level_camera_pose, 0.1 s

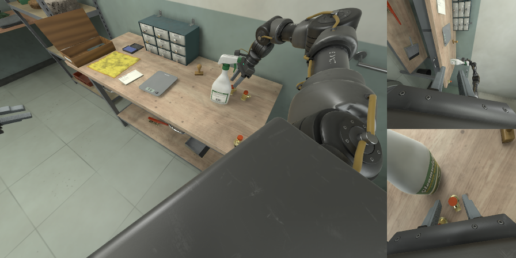R 234 494 664, -42 91 -3, -8 0 100, 50. L -599 361 317, 75 27 61, 33 -94 1, 30. Base. Camera 1478, 0 83 56, 100 0 0
R558624416458591497492500600050 L350590329575527561533406501030 B500500500

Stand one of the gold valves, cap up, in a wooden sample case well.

R558629416458591497492500600050
